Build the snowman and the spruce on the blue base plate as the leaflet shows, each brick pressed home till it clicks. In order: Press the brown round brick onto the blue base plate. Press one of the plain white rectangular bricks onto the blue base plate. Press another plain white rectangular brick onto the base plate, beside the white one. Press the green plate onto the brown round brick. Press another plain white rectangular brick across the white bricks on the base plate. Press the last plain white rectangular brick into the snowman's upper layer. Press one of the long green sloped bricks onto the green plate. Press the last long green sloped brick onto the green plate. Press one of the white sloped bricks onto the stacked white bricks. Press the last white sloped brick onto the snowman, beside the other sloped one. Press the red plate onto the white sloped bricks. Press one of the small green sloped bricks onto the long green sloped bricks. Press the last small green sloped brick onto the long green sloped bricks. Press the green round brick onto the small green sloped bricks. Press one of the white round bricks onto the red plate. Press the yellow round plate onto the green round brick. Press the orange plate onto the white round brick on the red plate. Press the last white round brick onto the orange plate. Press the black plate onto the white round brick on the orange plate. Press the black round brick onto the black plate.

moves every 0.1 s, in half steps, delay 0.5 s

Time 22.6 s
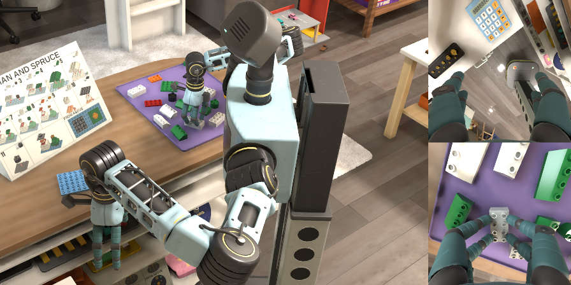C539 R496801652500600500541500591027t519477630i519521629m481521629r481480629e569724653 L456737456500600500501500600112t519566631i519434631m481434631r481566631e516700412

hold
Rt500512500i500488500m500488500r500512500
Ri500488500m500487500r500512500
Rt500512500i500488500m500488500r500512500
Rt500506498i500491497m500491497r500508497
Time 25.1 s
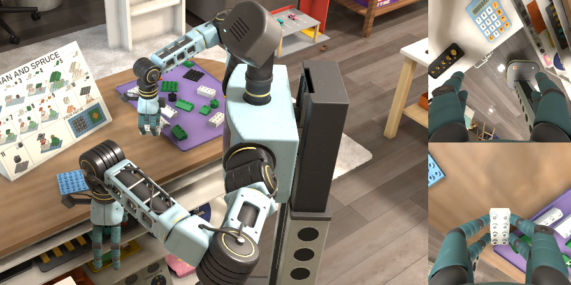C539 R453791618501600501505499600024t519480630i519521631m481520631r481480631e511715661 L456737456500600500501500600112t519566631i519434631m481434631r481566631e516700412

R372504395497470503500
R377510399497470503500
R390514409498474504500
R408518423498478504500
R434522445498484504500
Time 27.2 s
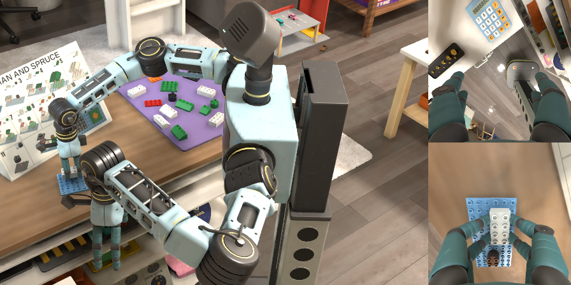C539 R404800579499600502464497593024t519480630i519521631m481520631r481480631e466720617 L456738456500600500501500600112t519566631i519434631m481434631r481566631e516700412

hold
R503500503
hold
R503502503
R504504502
R504508502
R504514502
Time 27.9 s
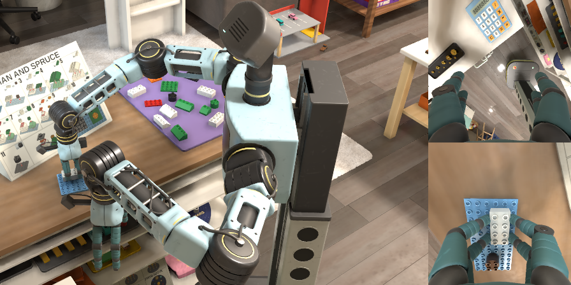C539 R404801579499600502464497593024t519480630i519521631m481520631r481480631e466721617 L456738456500600500501500600112t519566631i519434631m481434631r481566631e516700412

R502520501
R502528501
R502536501
R502534501
R502530501501500498500t500527486m500459473
R501518503
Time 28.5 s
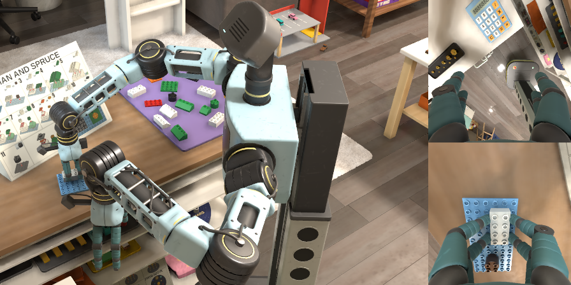C539 R404802579498600502464497593024t519480630i519521631m481520631r481480631e466721617 L456737456500600500501500600112t519566631i519434631m481434631r481566631e516700412

R503506503
R503502503
hold
hold
hold
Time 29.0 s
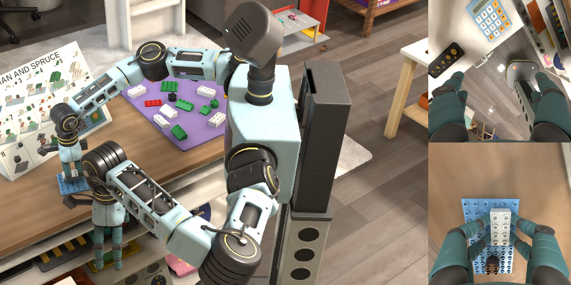C539 R404803579499600503464497593024t519481629i519522631m481521631r481481630e466722615 L457738456500600500501500600112t519566631i519434631m481434631r481566631e516700412

hold
R502498501
hold
hold
hold
Rt500517493i500472487m500472487r500526488
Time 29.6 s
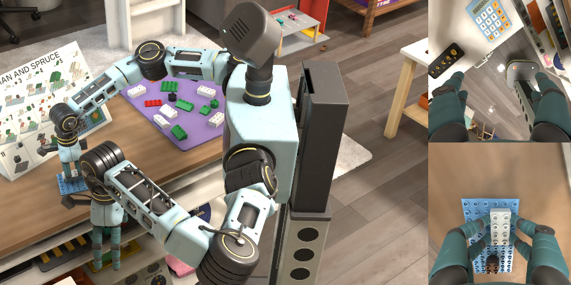C539 R404803579499600503464497593024t519481630i519522631m481521631r481480630e466722616 L456738456500600500501500600112t519566631i519434631m481434631r481566631e516700412

Rt500503499i500495499m500495499r500505499
Rt500498500i500502500m500502500r500498500
Rt500497500i500504500m500504500r500497500
Rt500496500i500504500m500504500r500496500
hold
Rm500502500r500497500
Rt500497501m500502500r500497500
Rt500497501i500501500
Rr500498501
hold
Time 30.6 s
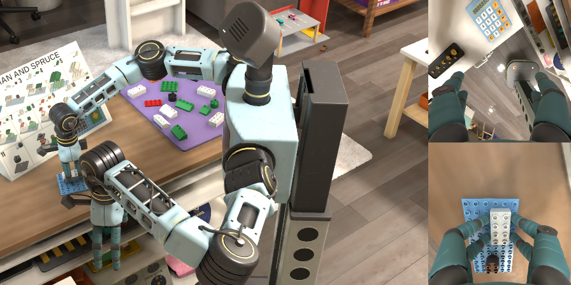C539 R404803579499600503464497593036t519475630i519527631m481527631r481474630e466722616 L456737456500600500501500600112t519566631i519434631m481434631r481566631e516700412

Rt500499500
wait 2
R503474503t500490500i500510500m500510500r500491500
R506452507500502500500t500481500i500519500m500519500r500481500
R522438526500508500500i500518500m500518500
R543442552498518499500
R568450587498528499500t500496500
R583460612498536499500
R594474630498542499500
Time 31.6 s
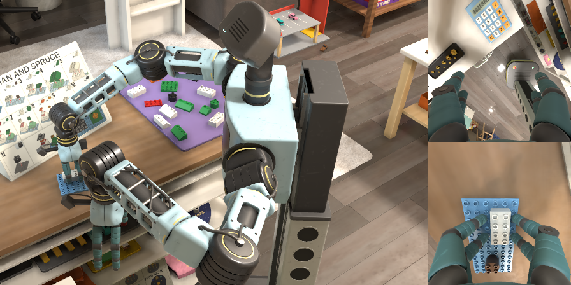C539 R404800579499600503464497593055t519464631i519535631m481535631r481465632e466720617 L456738456500600500501500600112t519566631i519434631m481434631r481566631e516700412

R594484638499544497500
R592492644499546497500
R586496648499546497500
R580500652499546497500
R574500656499546497500
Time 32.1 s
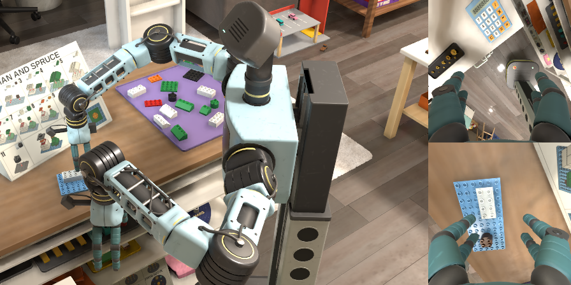C539 R416790595499600502481498598077t518453631i519547631m481547631r481454631e476713637 L456737456500600500501500600112t519566631i519434631m481434631r481566631e516700412

R566500659499546497500
R559500661501546498500
R552500662501546498500
R547502664501544498500
R539502668500544500500
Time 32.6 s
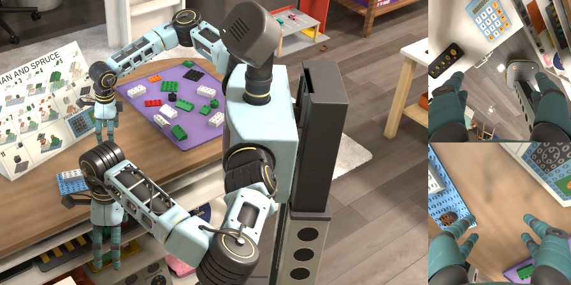C539 R431789623499600501511499599078t518453631i519547631m481547631r481453631e498714656 L456737456500600500501500600112t519566631i519434631m481434631r481566631e516700412

R532502669500546500500
R526506669500546500500
R520512666502544501500
R513520652502540501500e471498492 Le499496502
R508524633502536501500
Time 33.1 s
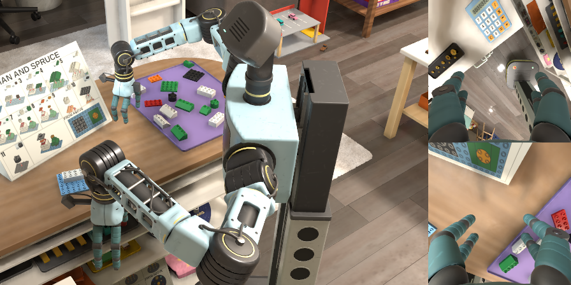C539 R440789651500600500538500593078t518453631i519547631m481547631r481453631e515716662 L456737456500600500501500600112t519566631i519434631m481434631r481566631e516700412

R503524603504528502500
R501522576504520502500
R501520546
R500514522
R501508509
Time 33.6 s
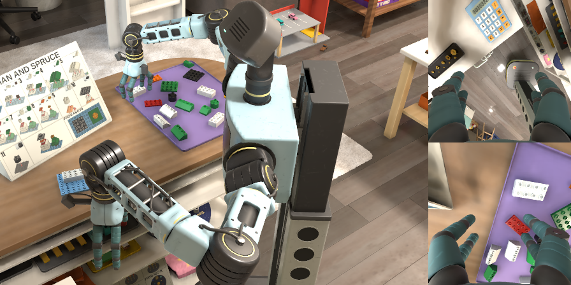C539 R444793685500600498565501576078t518453631i519547631m481547631r481453631e514717662 L456737456500600500501500600112t519566631i519434631m481434631r481566631e516700412

hold
hold
hold
hold
hold
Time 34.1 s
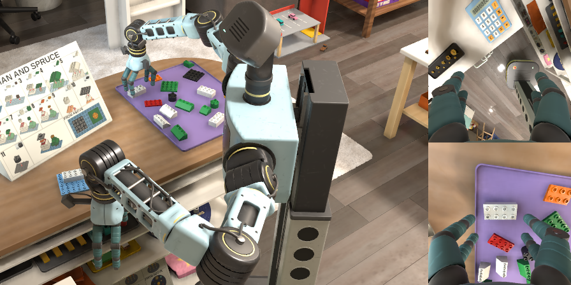C539 R444796695500600499571501570078t518453631i519547631m481547631r481453631e509718660 L456737456500600500501500600112t519566631i519434631m481434631r481566631e516700412

hold
R502498496
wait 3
R502514496t500501500
R502530494t500508500i500489500m500489500r500510500
R504536495t500503500i500497500m500497500r500502500
R503530497t500510500i500485499m500484499r500515499
R503520499t500498500i500503500m500503500r500498500
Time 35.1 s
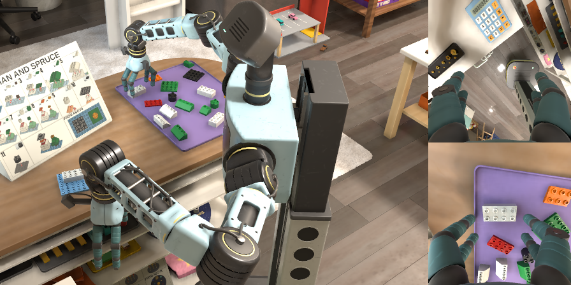C539 R444797695500600500571500570078t518453631i519547631m481547631r481453631e509718660 L456737456500600500501500600112t519566631i519434631m481434631r481566631e516700412

hold
Ri500507500
hold
Ri500501500
hold
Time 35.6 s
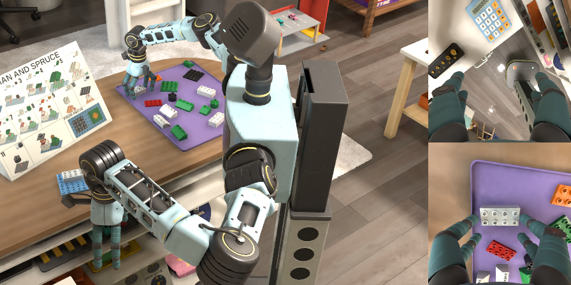C539 R444802694500600500571500570062t518460631i519538631m481537631r481463631e507719660 L456737456500600500501500600112t519566631i519434631m481434631r481566631e516700412

Rt500506500i500494500m500495500r500505500
Rt500512500i500488500m500489500r500511500
R499498497t500512500m500489500r500511500
Ri500493500m500489500r500511500
R501492498t500498500i500501500m500488500r500512500
R501468498m500488500r500512500
R503444493500502500500m500487500r500513500
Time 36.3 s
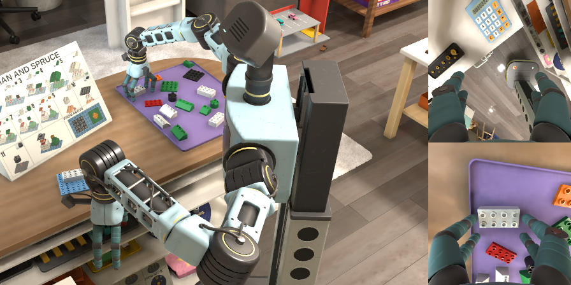C539 R444803694500600500571500570062t518461631i519540631m481540631r481460632e507720660 L456737456500600500501500600112t519566631i519434631m481434631r481566631e516700412

R507436466500504500500t500501500m500493500r500507500
R514444434500506500500t500514498i500480497m500484494r500516494
R515458396500510500500t500527493i500461489m500470484r500530483
R509470368500512500500t500534489i500450480m500463475r500538474
R500480348500514500500m500473481r500527481
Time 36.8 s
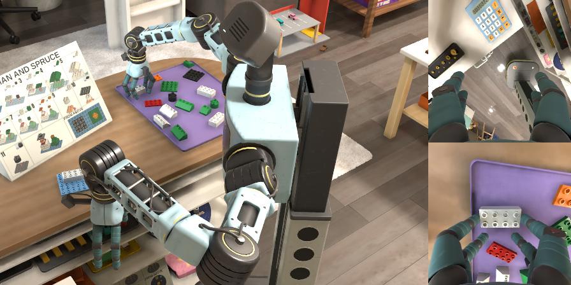C539 R444801694500600500571500570063t518461631i519540631m481525632r481476632e508719660 L456737456500600500501500600112t519566631i519434631m481434631r481566631e516700412

R493486339498514499500t500534489i500449478m500476484r500524484
R483492337498514499500t500533489m500476484
R477496337498514499500e460488492 Le500500500
R470498338498516499500
R465500338498516499500
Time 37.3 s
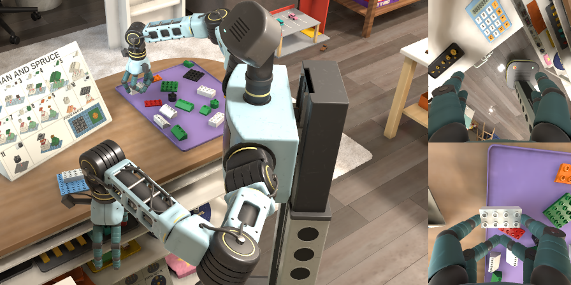C539 R445791675499600501575500566056t518466630i519538631m481505625r481495625e519717663 L456737456500600500501500600112t519566631i519434631m481434631r481566631e516700412

R460500341498516499500
R455500341498514499500
R452500344498514499500
R450500343498514499500e390486437
R448500344497514501500e390484426
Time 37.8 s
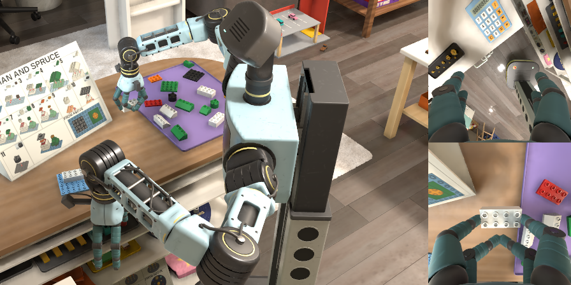C539 R440790644499600501582500558056t518466630i519538631m481505625r481496625e512715662 L456737456500600500501500600112t519566631i519434631m481434631r481566631e516700412

R442500346497516501500e394488417
R440498347497516501500
R437500348497516501500
R437504348499514502500
R436506352499514502500
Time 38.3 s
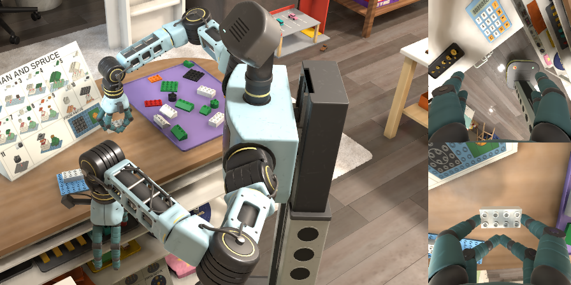C539 R430791614500600501587499550056t518466630i519538631m481505625r481496625e492712652 L456737456500600500501500600112t519566631i519434631m481434631r481566631e516700412

R442510363499512502500
R448514381499512502500
R460516408
R471516434498508504500
R483514463
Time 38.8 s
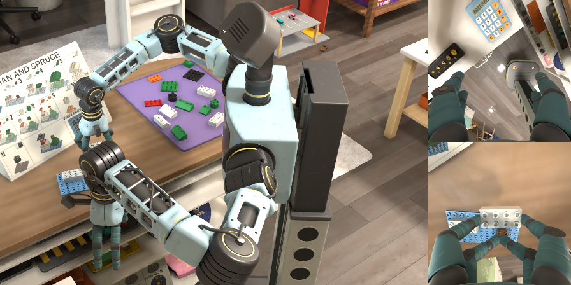C539 R417791585501600501591499540056t518466630i519538631m481505625r481496625e473713632 L456737456500600500501500600112t519566631i519434631m481434631r481566631e516700412

R492512482
R496508494
hold
hold
hold
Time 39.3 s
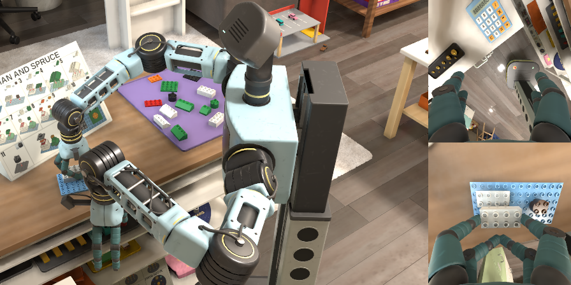C539 R409794567500600501594499535056t518466630i519538631m481505625r481496625e465717615 L456738456500600500501500600112t519566631i519434631m481434631r481566631e516700412

hold
hold
hold
R503498503
R504498506
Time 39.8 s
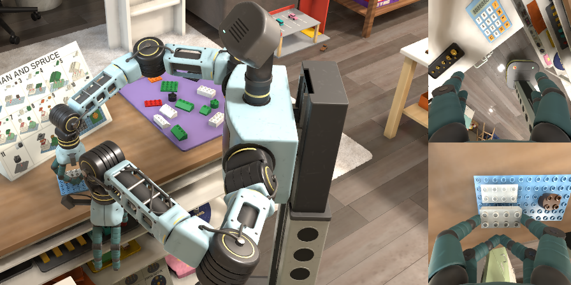C539 R409795566500600500594500534056t518466630i519538631m481505625r481496625e465718613 L456738456500600500501500600112t519566631i519434631m481434631r481566631e516700412

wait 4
R500512500503498499500
R498524499505498498500
R498528499
R499526502504500500500
R500520504
R501514503
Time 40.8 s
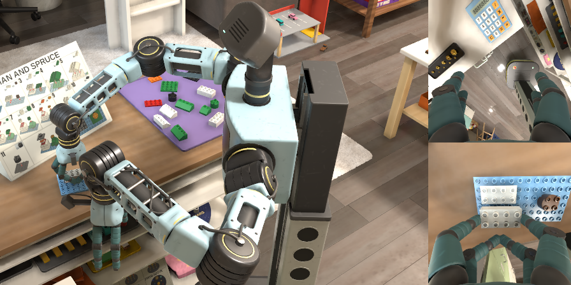C539 R409796567500600501594500535056t518466630i519538631m481505625r481496625e465718614 L456738456500600500501500600112t519566631i519434631m481434631r481566631e516700412

hold
R502504501
hold
hold
hold
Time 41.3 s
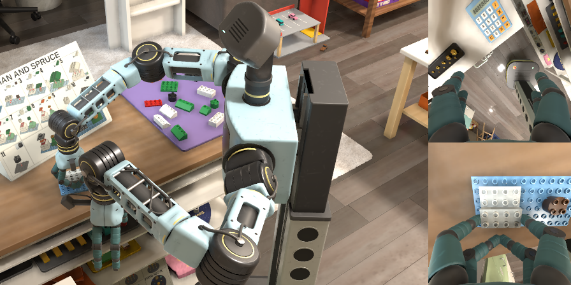C539 R408800567500600503594498535056t518466630i519538631m481505625r481496625e464720611 L456738456500600500501500600112t519566631i519434631m481434631r481566631e516700412

R502502501
R502504501
R502506501
R501506503
R501512503
R501516503
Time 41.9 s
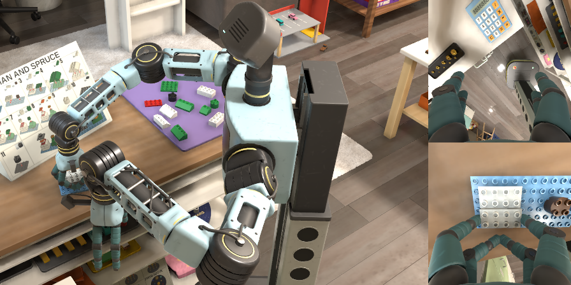C539 R408801567500600503594499535056t518466630i519538631m481505625r481496625e464721611 L456738456500600500501500600112t519566631i519434631m481434631r481566631e516700412

R501524503
R501528503
R500528504
hold
R503512503
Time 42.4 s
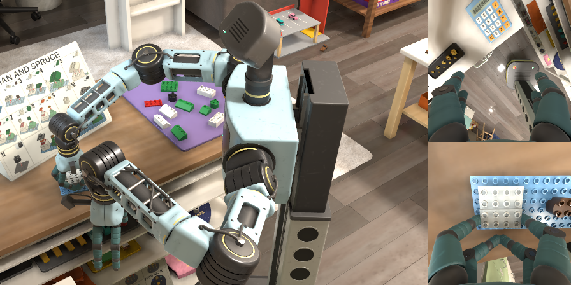C539 R408802566500600504594499535056t518466630i519539631m481505625r481496625e464721610 L456737456500600500501500600112t519566631i519434631m481434631r481566631e516700412

R503502503
hold
R503502503
hold
hold
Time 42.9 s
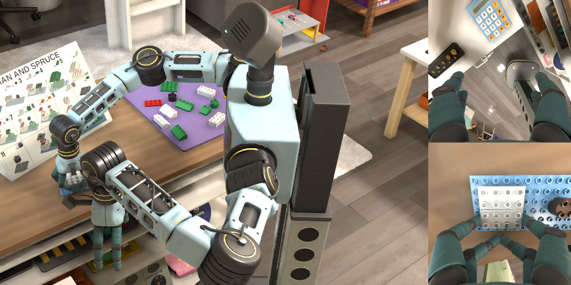C539 R408803566500600504594499535056t518467630i519539631m481505625r481496625e464722609 L456738456500600500501500600112t519566631i519434631m481434631r481566631e516700412

R502498501500500500500
hold
hold
hold
Rt500528492i500454484m500479486r500521486
Rt500512498i500479497m500490495r500509495
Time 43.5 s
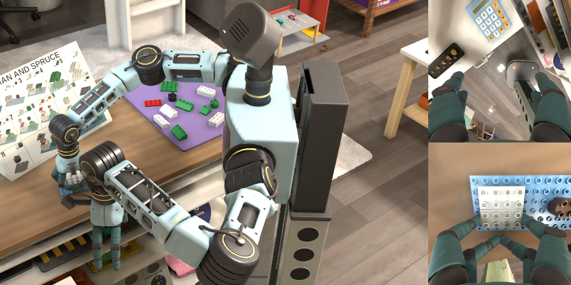C539 R408803566500600504594498535056t518467630i519539631m481505625r481496625e464722609 L456738456500600500501500600112t519566631i519434631m481434631r481566631e516700412

Rt500499500i500501500m500501500r500499500
Rt500497500i500503500m500504500r500496500
Rt500496500i500504500m500506500r500494500
Rt500486501i500513500m500527504r500473504
Rt500486501i500514500m500532505r500467505
Rt500493501i500507500m500529504r500471504
Rt500502500i500498500r500482502
Ri500492500m500509500
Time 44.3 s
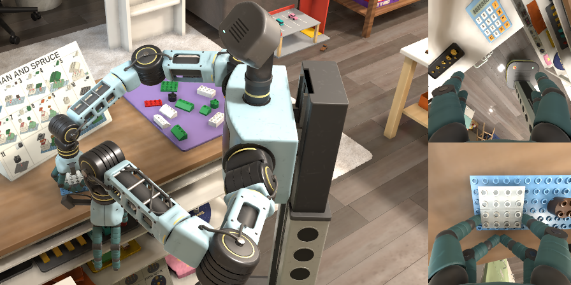C539 R408803566500600504594498535063t518464630i519543631m481509626r481492626e464722609 L456738456500600500501500600112t519566631i519434631m481434631r481566631e516700412

Ri500492500m500504500
Ri500494500r500498500
hold
hold
R503486503
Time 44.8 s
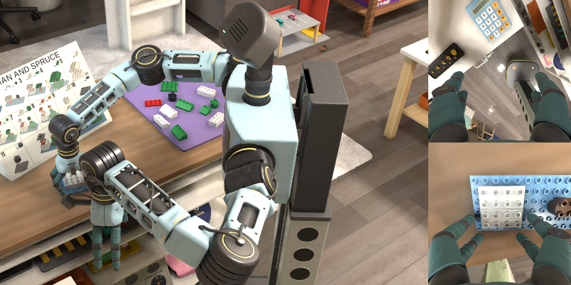C539 R408803566500600504594498535081t518454631i519551631m481541631r481459631e464722609 L456738456500600500501500600112t519566631i519434631m481434631r481566631e516700412

R503474503498500499500
R503460503
R503456503
R504466502
hold
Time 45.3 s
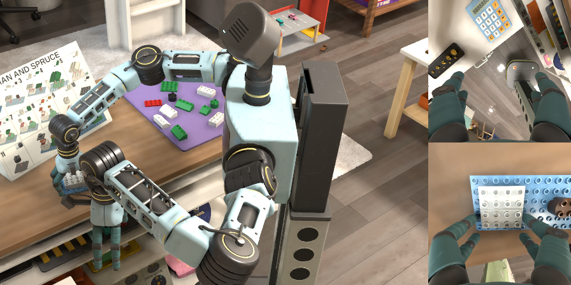C539 R408802566500600504594498535073t518456631i519545631m481543631r481457631e464722609 L456738456500600500501500600112t519566631i519434631m481434631r481566631e516700412

hold
hold
hold
Rm500501500r500499500
Rt500497501i500503501m500504501r500496501
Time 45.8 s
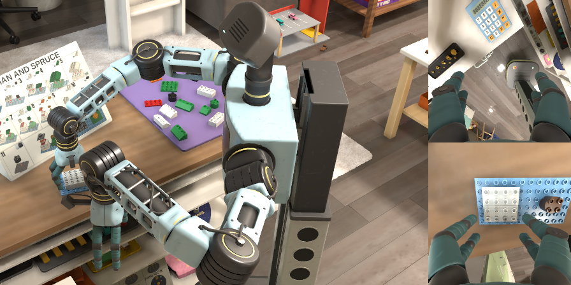C539 R408796566500600503594498535073t518456631i519544631m481543631r481456631e465718611 L456738456500600500501500600112t519566631i519434631m481434631r481566631e516700412

Rt500490501i500510501m500511501r500489501
Rt500483501i500517501m500518501r500483501
Rt500483499i500518499m500518499r500482499
Rt500488499m500513499
Ri500507499r500493499
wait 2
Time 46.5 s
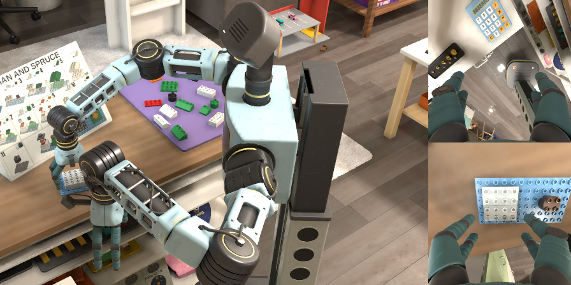C539 R408796566501600503594498535091t518446632i519553632m481553632r481447632e464718611 L456738456500600500501500600112t519566631i519434631m481434631r481566631e516700412

R515484532500502500500t500506500i500494500m500494500r500506500
R529470566500504500500t500512500i500488500m500488500r500512500
R546462608499508502500t500511500
R559466635497510501500t500511499i500490499m500489499r500510499
R567476651498512499500t500511500i500490500m500489500r500510500
R573486658499512497500t500511495i500489498m500489497r500511498
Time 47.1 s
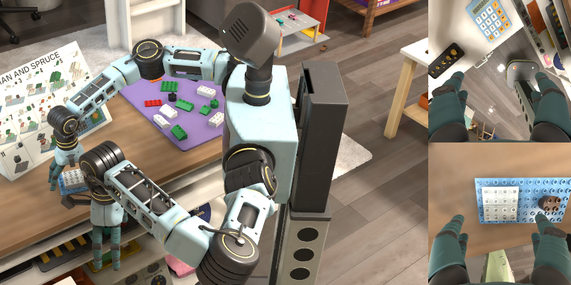C539 R408795567501600503594498535112t518435631i519565631m481565631r481435632e465718612 L456738456500600500501500600112t519566631i519434631m481434631r481566631e516700412

R574492661499512497500t500513488i500488492m500488490r500511492
R574496661501512498500t500517482i500487487m500486485r500512487
R574498661501512498500t500514485i500484483m500484484r500516483e610500595
R574500661501512498500t500510489i500487486m500487487r500514486e615504584
R574500661499512497500t500508494i500490489m500490490r500511489e617508572
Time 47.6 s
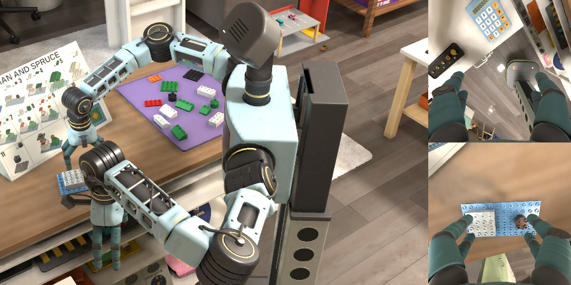C539 R417790588499600502596500530081t518452631i519550631m481549631r481450631e476713636 L456737456500600500501500600112t519566631i519434631m481434631r481566631e516700412

R574500662499512497500t500503497i500491493m500492494r500509493
R574500662498512499500t500504499i500498497m500498497r500502497
R574500662500512500500t500502500i500497499m500497499r500503499
R574500661500512500500t500502499i500499499m500497499r500501499
R574500661501512498500t500504498i500494497m500492497r500506497
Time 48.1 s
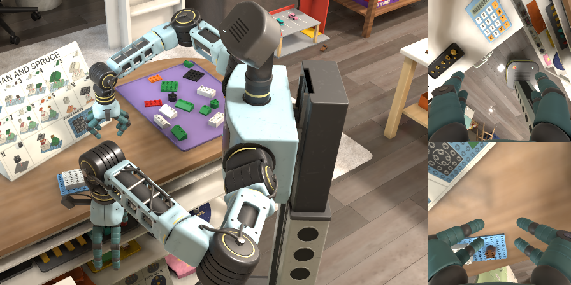C539 R431789619500600502598500522039t518473611i519529614m481528613r481471614e498713655 L456737456500600500501500600112t519566631i519434631m481434631r481566631e516700412

R574500661501512498500t500501500i500498500m500499500r500502500
R574498662501512498500t500499500e573518506
R574500662502512501500t500498501i500501501r500499501e564518503
R574500661502512501500e550516499
R574506661502512501500e532512500
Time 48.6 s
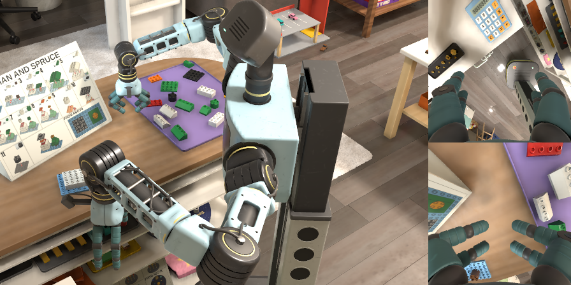C539 R446789654500600500599500513028t519479608i519523609m481521608r481477609e520716663 L456737456500600500501500600112t519566631i519434631m481434631r481566631e516700412

R573512658500512500500
R566520644500512500500
R558526626502510501500
R545526596
R532526569504504500500
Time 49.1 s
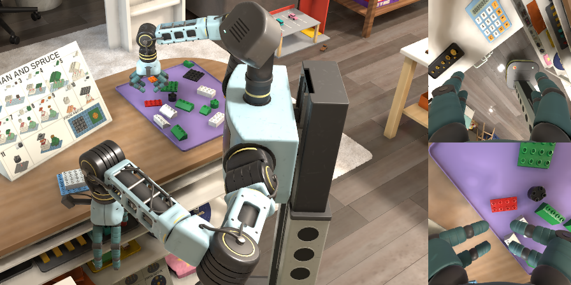C539 R459790685500600500600500505028t519478609i519522609m481521609r481478609e532719664 L456737456500600500501500600112t519566631i519434631m481434631r481566631e516700412

R520520541
R511514522
hold
R503502503502502501500
hold
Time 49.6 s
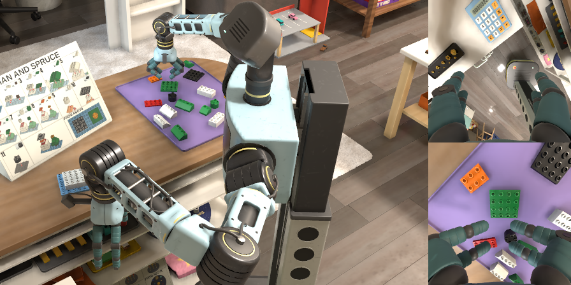C539 R469794707500600499600500500028t519478609i519522609m481522609r481478609e529719664 L456737457500600500501500600112t519566631i519434631m481434631r481566631e516700412

hold
hold
hold
R502498496
R500498494
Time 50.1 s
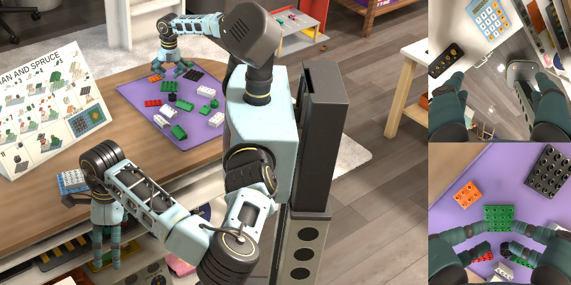C539 R471797711500600500600500499028t519478609i519522609m481522609r481478609e528719664 L456737456500600500501500600112t519566631i519434631m481434631r481566631e516700412

hold
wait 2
R501522498t500501500i500499500r500501500
R499546497500498500500t500503498i500495497m500495497r500505497
R499562497t500503500i500497500m500498500r500503500
R499560497t500504498i500493497m500493497r500507497
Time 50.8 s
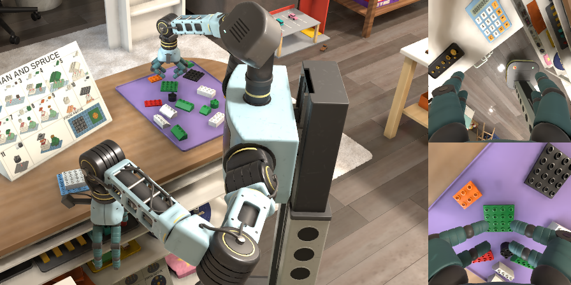C539 R471797710500600500600500498028t519478609i519522609m481522609r481478609e528719664 L456737456500600500501500600112t519566631i519434631m481434631r481566631e516700412

R501544498t500499501i500501501m500501501r500500501
R503528499t500500501i500501501m500501501
R503514499
hold
hold
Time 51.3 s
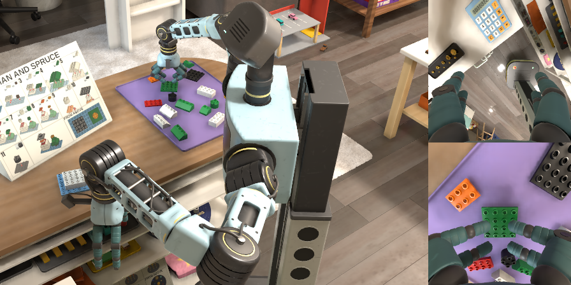C539 R470805710500600500600500499021t519481608i519518608m481518608r481482608e524720664 L456737456500600500501500600112t519566631i519434631m481434631r481566631e516700412

Rm500501501r500498501
Rt500499501
hold
Rt500504501i500495501m500496502r500503502
Rm500496501r500504501
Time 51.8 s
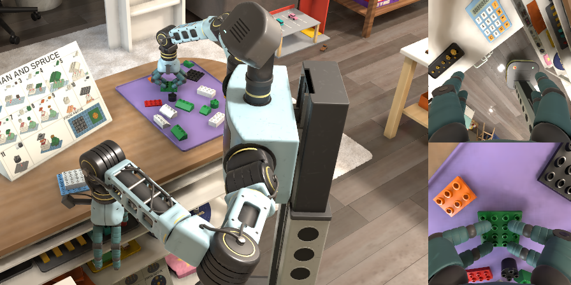C539 R470808710500600500600500499021t519482609i519519609m481518608r481482608e522720664 L456737456500600500501500600112t519566631i519434631m481434631r481566631e516700412

Rt500505500i500495500m500496501
Rt500505500i500495500m500501500r500504501
Rt500505500i500499500r500499501
Rt500501499i500498498m500498499r500501499
Rt500502497i500494495m500494497r500504497
Rt500504495i500490493m500491495r500507495
Rt500505496m500491495
R503498499
